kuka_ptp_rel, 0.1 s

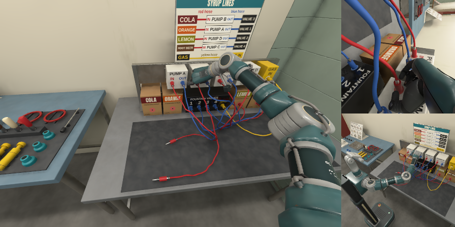R joints 85 41 -70 58 104 -57 -101, 768 -224 227, 73 -7 -68, -3 99 -14, 18, tips 17 23 107, 17 70 108, 6 44 70, -10 42 61, -21 39 55. Torso joints 597. Base. Head -6 41. Camera 137 -11 566, 75 -8 -66, -10 -99 0

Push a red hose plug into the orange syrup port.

PTP_REL {A1 0.35, A2 1.40, A3 0.01, A4 2.77, A5 -0.52, A6 -0.20, A7 1.93}
GRIP(16.7)
SET_ring({ring_x 0.0, ring_y -0.9, ring_z 0.6})
